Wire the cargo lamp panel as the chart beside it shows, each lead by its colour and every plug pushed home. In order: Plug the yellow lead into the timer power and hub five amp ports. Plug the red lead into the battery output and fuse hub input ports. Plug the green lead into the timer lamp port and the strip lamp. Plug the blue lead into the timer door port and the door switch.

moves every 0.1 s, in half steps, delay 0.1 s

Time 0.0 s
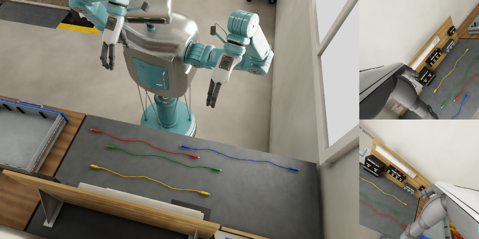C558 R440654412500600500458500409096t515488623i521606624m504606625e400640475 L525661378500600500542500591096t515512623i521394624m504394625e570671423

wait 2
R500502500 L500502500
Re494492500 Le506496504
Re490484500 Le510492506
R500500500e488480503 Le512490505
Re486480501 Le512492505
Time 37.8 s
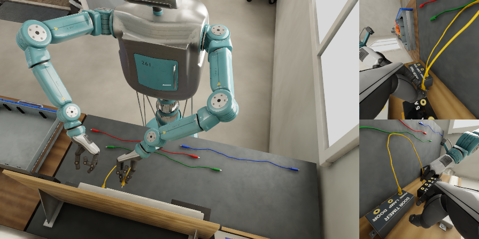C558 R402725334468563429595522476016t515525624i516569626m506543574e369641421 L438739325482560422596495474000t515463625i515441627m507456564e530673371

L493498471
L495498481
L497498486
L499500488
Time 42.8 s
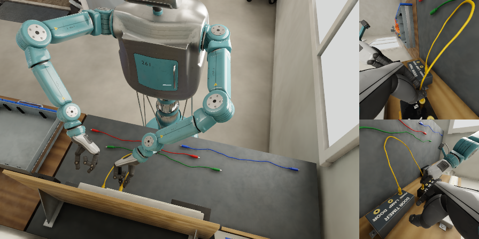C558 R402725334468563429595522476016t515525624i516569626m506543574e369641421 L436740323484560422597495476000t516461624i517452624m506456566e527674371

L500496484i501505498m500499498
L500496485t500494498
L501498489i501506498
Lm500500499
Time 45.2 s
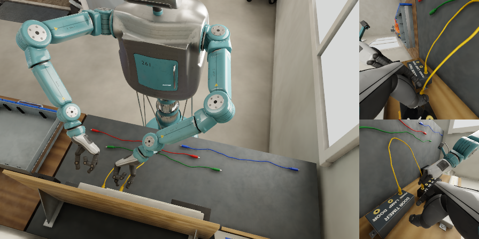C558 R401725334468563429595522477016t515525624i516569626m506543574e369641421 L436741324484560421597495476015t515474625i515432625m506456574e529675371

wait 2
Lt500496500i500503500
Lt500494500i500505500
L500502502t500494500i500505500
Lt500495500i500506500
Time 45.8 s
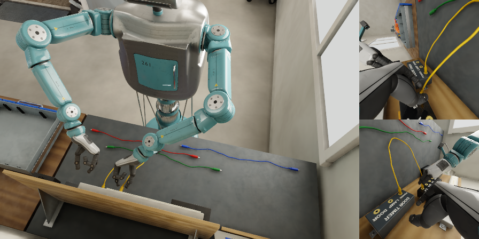C558 R401725334468563429595522477016t515525624i516569626m506543574e369641421 L436741324484560421597495476008t515469625i515436626m506456574e529676371

Lt500495500i501506500
Lt500495500i501506500
Lt500495500i501506500
Lt500495500i501506500
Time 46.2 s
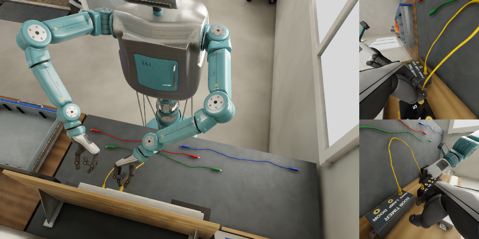C558 R401725334468563429595522477016t515525624i516569626m506543574e369641421 L437741324484560421597495476000t515463625i516443626m506456574e529676371

Lt500495500i501506500
Lt500495498i500505498
Lt500490497i501511497m500500497
Lt501489497
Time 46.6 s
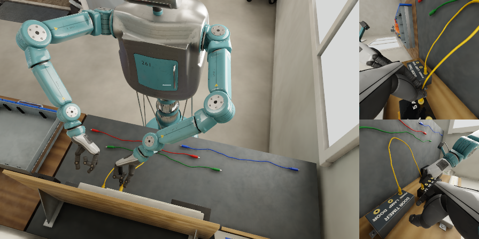C558 R401725334468563429595522477016t515525624i516569626m506543574e369641421 L437741324484560421597495476000t515463625i516447626m506456573e529676371

Lt501488497i502509497m500500497
Lm500500497
Lm500500497
Lm500500497
Li501511496m500500497
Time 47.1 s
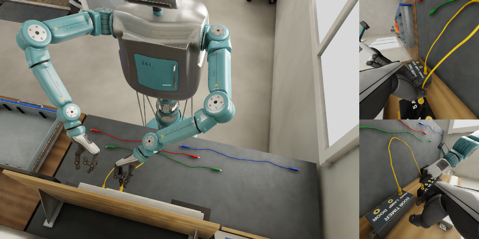C558 R402725334468563429595522477016t515525624i516569626m506543574e369641421 L437741324484560421597495476000t515461625i517447626m506456568e529676371

Lt501489496m500500497
Lm500500497
hold
Lm500499498
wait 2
L500496498
L499494496
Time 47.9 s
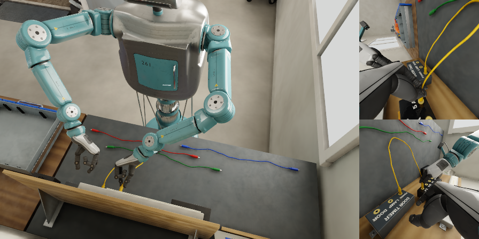C558 R401725334468563429595522477016t515525624i516569626m506543574e369641421 L437741324484560421597495476000t515461625i517447626m506455564e529676371

L498494492
L499496488
L500496484
L500498484t500492498m500500499
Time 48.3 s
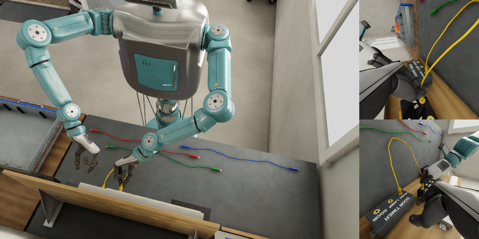C558 R401725335468563429595522476016t515525624i516569626m506543574e369641421 L436740323484560422597495476000t516458624i517450625m506455564e528675371

L500498484
L500498485
hold
hold
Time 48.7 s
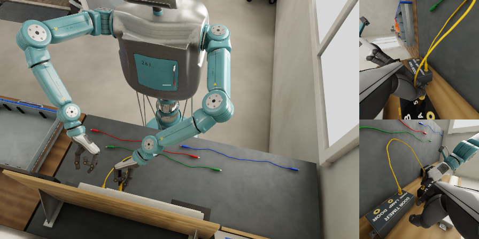C558 R401725334468563429595522476016t515525624i516569626m506543574e369641421 L436740320484560422597495476000t515458624i517450625m506455563e527674371

L500500502
L500500506t501492498i501507498
L500500506t501495498i501504498m500500502
Li500505498m500501503
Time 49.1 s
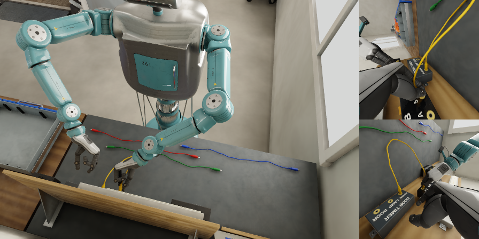C558 R401725334468563429595522477016t515525624i516569626m506543574e369641421 L436740320484560421597495476000t514459625i517448626m506455563e527674371

Lm500501504
hold
Li501505499m500500502
hold
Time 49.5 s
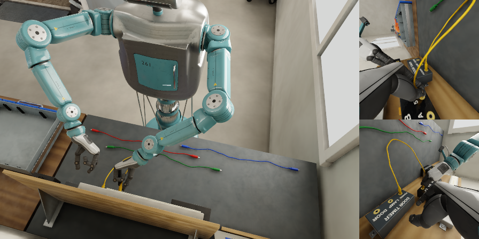C558 R401725334468563429595522477016t515525624i516569626m506543574e369641421 L436740321484560421597495476000t514459624i517448626m506456567e527674371

hold
L500498502
hold
hold
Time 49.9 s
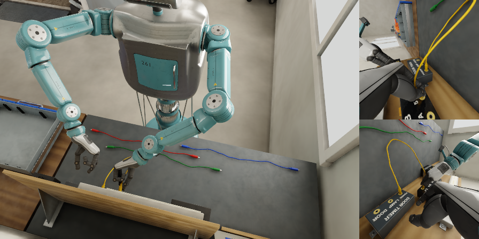C558 R401725334468563429595522477016t515525624i516569626m506543574e369641421 L436740321484560421597495476000t514459624i517448626m506456567e528674371

hold
L499498502t501496499i500503499m500500501
Lt501504500i499495500m500500503
Lt501513500i498483501m500500506
L500500502t500515500i498481501
L500502506t500512500i499485499m500500502
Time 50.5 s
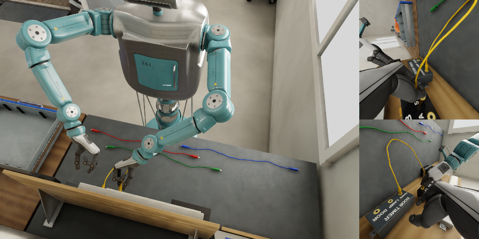C558 R401725334468563429595522477016t515525624i516569626m506543574e369641421 L436740321484560421597495476004t515467625i516439626m506456572e528674371

L501506512i500495499m500500501
L501506514
L501506514i500501500e502498500
Lm500500501e500496500
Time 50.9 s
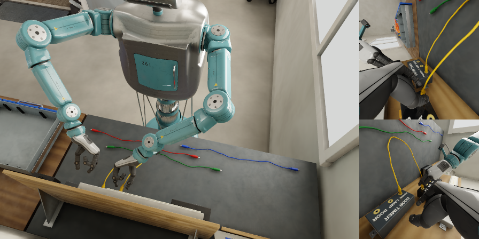C558 R401725334468563429595522477016t515525624i516569626m506543574e369641421 L436740323484560421597495476017t515475624i515430626m506456574e528675371

hold
hold
hold
L500504500t500495500i500505500
L502506500
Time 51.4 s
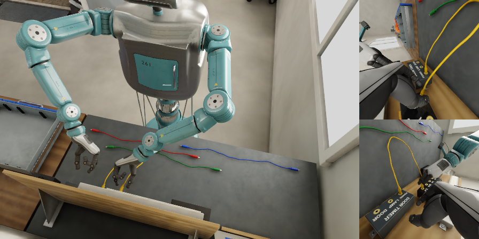C558 R401725334468563429595522477016t515525624i516569626m506543574e369641421 L437741324484560421597495476017t515475624i515431625m506456574e528675371

Lt500495500i500505500
Lt500495500i500506500
Lt500496500i500505500
Lt500495500i501506500
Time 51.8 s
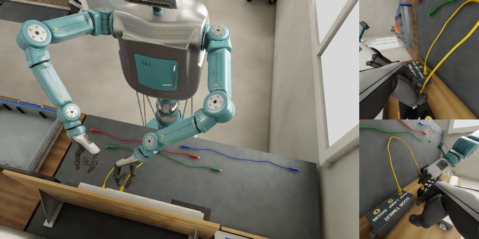C558 R401725334468563429595522477016t515525624i516569626m506543574e369641421 L437742324484560421597495476007t515469625i515438626m506456574e528675371

Lt500495500i501506500
Lt500495500i501506500
Lt500495500i501506500
Lt500495500i501506500
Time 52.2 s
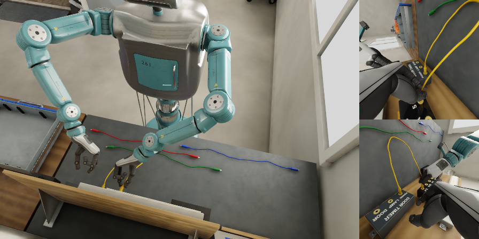C558 R401725334468563429595522477016t515525624i516569626m506543574e369641421 L437742324484560421597495476000t515463625i516444626m506456574e528675371

Lt500498499i500503499
Lt500493498i501508498m500500498
Lt500492498i501508498m500500497
Lm500500497
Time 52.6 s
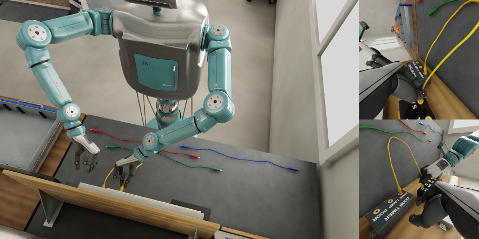C558 R401725334468563429595522477016t515525624i516569626m506543574e369641421 L437742324484560421597495476000t515463625i517448626m506456573e528675371

Lm500500497
L498498499t500491498m500500497
L498494499m500500497
L497492495t500490497i500507498m500500497
L498494490t500489497i501508497m500500497
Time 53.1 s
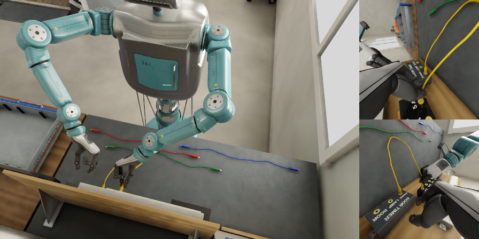C558 R402725334468563429595522476016t515525624i516569626m506543574e369641421 L437741324484560422597495476000t515463626i517448626m506456568e528674371

L499494486i501509497
L500496484t501489496m500499497
L500498484t500491497i501508497
L501498479t500491497m500499498
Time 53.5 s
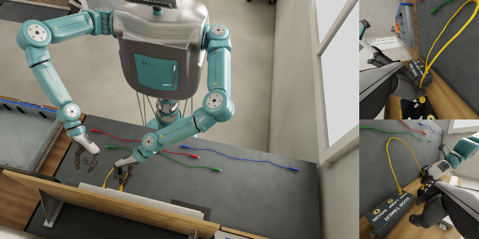C558 R402725335468562429595522476016t515525624i516569626m506543574e369641421 L436740323484560422597495476000t516459625i517451625m506455565e527674371

L500498477
Lm500500499
L502498485
L501496498m500500499
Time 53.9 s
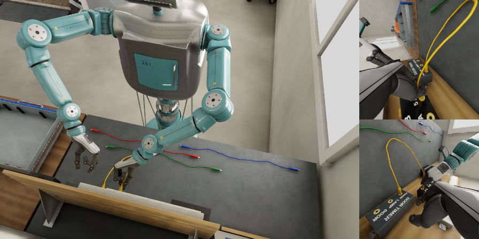C558 R401725334468563429595522476016t515525624i516569626m506543574e369641421 L436740321484560422597495476000t517459624i517451625m506455563e527674371

L500496502
hold
hold
L500498502
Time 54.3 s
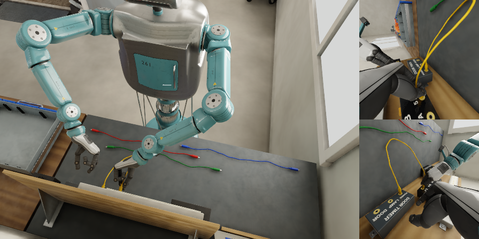C558 R401725334468563429595522477016t515525624i516569626m506543574e369641421 L436740321484560422597495476000t516459624i517451625m506455563e527674371

Lt499498498i500501499m500501503
L499498502t499510500i499489501m500502507
Lt499517500i498478501m500500508
L500502506t500516500i499480500
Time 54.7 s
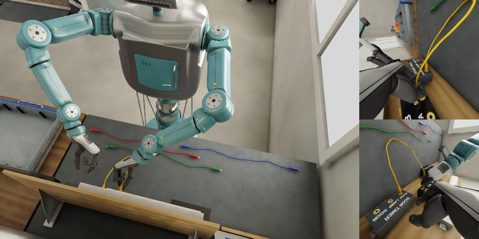C558 R401725334468563429595522477016t515525624i516569626m506543574e369641421 L436740321484560421597495476003t515467624i516441626m507456569e527674371

L503506512m500499504
L503508514i500497500
L501506514t500502500
L500504510m500501501
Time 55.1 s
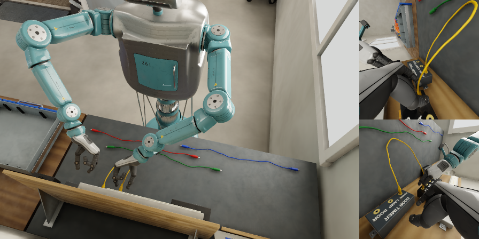C558 R402725334468563429595522477016t515525624i516569626m506543574e369641421 L437741324484560421597495476019t515476624i516429626m507455573e528675371

hold
Lm500501501
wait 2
L499492496
L498484492
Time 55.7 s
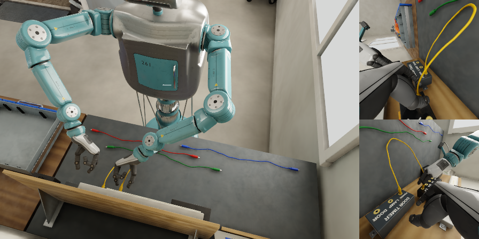C558 R401725334468563429595522476016t515525624i516569626m506543574e369641421 L437741324484560421597495476020t515477624i516429626m507457574e528675371

L499486494
hold
L500500500
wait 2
Lt500496500i500507499
hold
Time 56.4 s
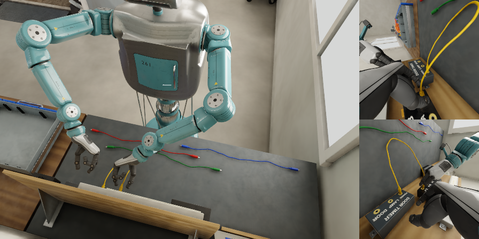C558 R401725334468563429595522477016t515525624i516569626m506543574e369641421 L436739323484560421597495476019t515477624i516429626m507457574e528673371

Lt500496500i500506500
Lt500496500i500504500
Li500504500
Lt500496500i500505500
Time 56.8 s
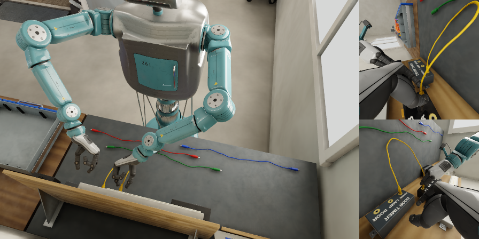C558 R401725334468563429595522477016t515525624i516569626m506543574e369641421 L436739323484560421597495476010t515472624i516437625m507457574e528673371

Lt500496500i500505500
Lt500496500i501505500
Lt500496500i501505500
Lt500496500i501505500
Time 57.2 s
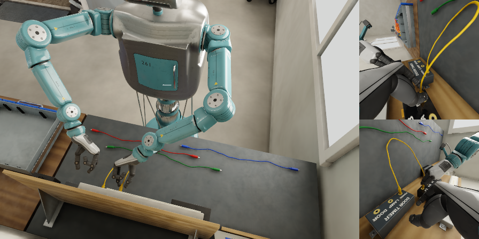C558 R401725334468563429595522477016t515525624i516569626m506543574e369641421 L436739323484560421597495476003t516468624i516443626m507457574e528673371

Lt499496500i500505500
Lt499496500i500504499
Lt500496500i500501499
Lt501497499i501504499
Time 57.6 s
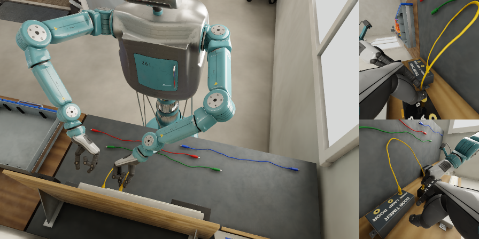C558 R401725334468563429595522477016t515525624i516569626m506543574e369641421 L436739323484560421597495476000t515464625i516447626m507457574e528673371

Lt501495498i501507498m500500497
hold
Lt500495498i501508497m500500497
Li501507498m500500497
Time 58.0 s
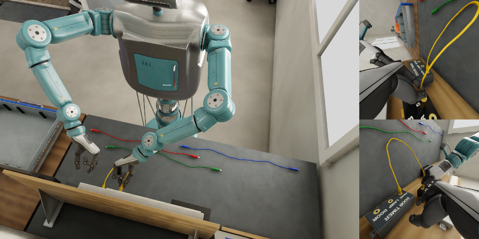C558 R401725334468563429595522476016t515525624i516569626m506543574e369641421 L436739323484560421597495476000t516463624i517448625m507457571e528673371

Lm500500497
Lm500500497
Lt500496499i501504498m500500497
Lt500497500
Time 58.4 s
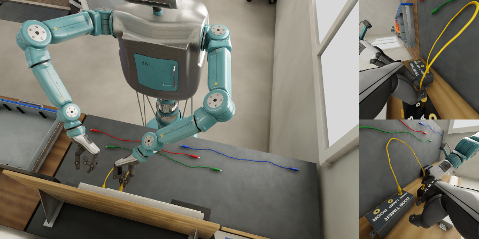C558 R401725334468563429595522477016t515525624i516569626m506543574e369641421 L436739323484560421597495476000t515463624i517450625m507456568e528673371

L500498502t500499500i500498500m500500501
L499498504t500505500i498488502m500500505
Lt500508500i498481501m500500506
Lt500509500i497479501m500500506
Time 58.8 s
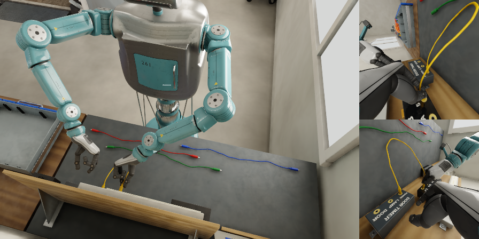C558 R401725334468563429595522477016t515525624i516569626m506543574e369641421 L436739324484560421597495476000t515466624i517448626m507457570e528673371

Li499489498
Lt500502500
hold
hold
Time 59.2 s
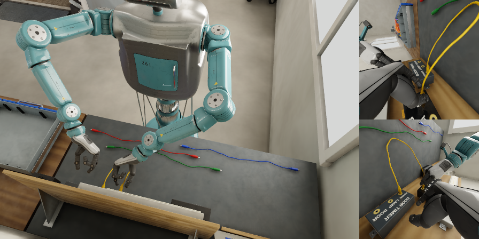C558 R401725334468563429595522477016t515525624i516569626m506543574e369641421 L436739324484560421597495476013t515473624i515433626m507457574e528673371

Li500500501
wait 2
L501498498t500495500i500505500
L501496498i500506500
L501496498i500506500
Lt500496500i501506500
Lt500496500i501506500
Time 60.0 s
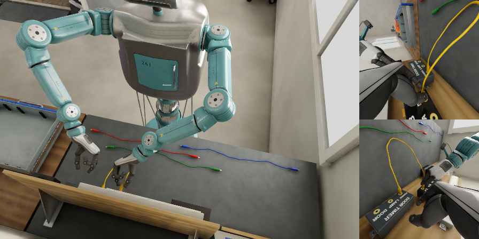C558 R401725334468563429595522477016t515525624i516569626m506543574e369641421 L436738323484560421597495476005t515468624i515439626m507457574e528672371

Lt500496500i501507500
Lt500496500i501507500
Lt500496500i501506499
Lt500497499i501505498m500500499
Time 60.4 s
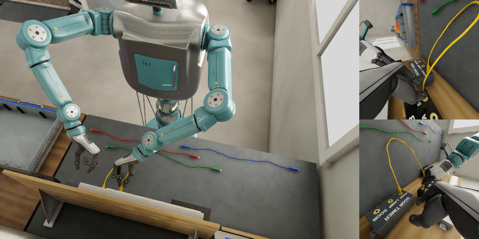C558 R401725334468563429595522477016t515525624i516569626m506543574e369641421 L436738323484560421597495476000t515464625i516445627m507457574e528672371

Lt500490497i501510496m500500497
Lt500488497i501510497
Lt501487497i502510497m500500497
Lm500500497
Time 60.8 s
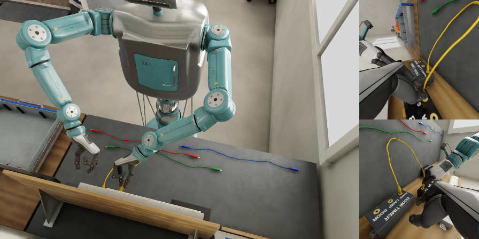C558 R401725334468563429595522477016t515525624i516569626m506543574e369641421 L436738323484560421597495476000t515466625i517449626m507457572e528672371

Lm500500497
hold
Lm500500497
hold
L500500498m500500497
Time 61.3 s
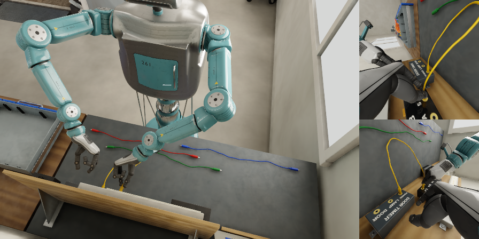C558 R401725334468563429595522477016t515525624i516569626m506543574e369641421 L437738323484560421597495476000t516465625i518448626m507456567e528672371

hold
Lm500500497
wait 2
L500504498m500499499
L497508497
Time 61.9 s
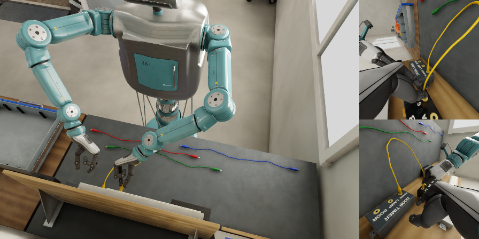C558 R402725334468563429595522476016t515525624i516569626m506543574e369641421 L437738323484560421597495476000t516465625i518448626m507456563e528672371

L497508497
L497506497
hold
hold
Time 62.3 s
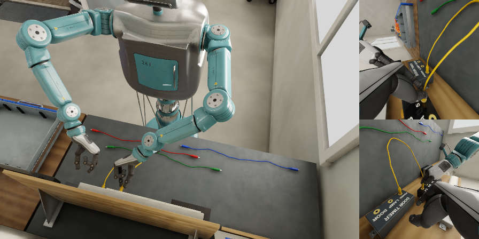C558 R402725335468563429595522476016t515525624i516569626m506543574e369641421 L436739323484560422597495476000t516465625i518449626m507456563e528673371

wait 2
L497500495
L496500493
L498500490
L499500486
